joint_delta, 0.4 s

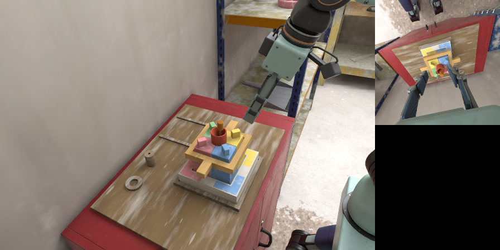R joints -21 -28 -9 117 -10 70 14, 343 17 293, 35 -1 -94, 1 100 -1, 60. Torso joints 312. Base. Camera 201 521 669, 43 -64 -64, -86 -50 -9

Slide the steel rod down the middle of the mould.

done
